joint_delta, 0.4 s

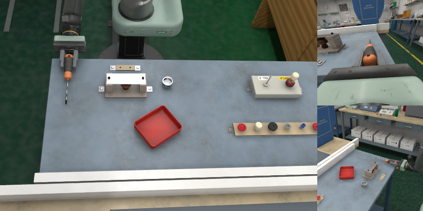R joints 44 30 -10 138 127 83 13, 462 -267 18, 100 0 -6, 0 -100 0, 33. Torso joints 351. Base. Camera 1269 -106 1067, -51 13 -85, 7 99 10

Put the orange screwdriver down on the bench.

R501506500498500504497467 B500500500
